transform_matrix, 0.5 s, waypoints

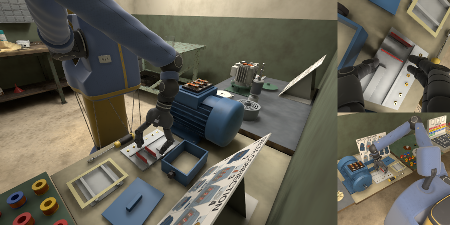R 698 -114 44, -4 -32 -95, -81 -55 21, 75, tips 0 -50 176, 15 47 178, -15 48 178. Camera 1155 -418 534, -65 57 -51, 65 76 2
matrix: 0.586 -0.809 -0.036 0.698 -0.775 -0.546 -0.318 -0.114 0.238 0.215 -0.947 0.044; gripper: 0.075; thumb: 0.000 -0.050 0.176; index: 0.015 0.047 0.178; middle: -0.015 0.048 0.178

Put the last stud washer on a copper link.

matrix: 0.586 -0.809 -0.037 0.696 -0.774 -0.546 -0.319 -0.099 0.238 0.216 -0.947 0.043; thumb: 0.000 -0.050 0.177
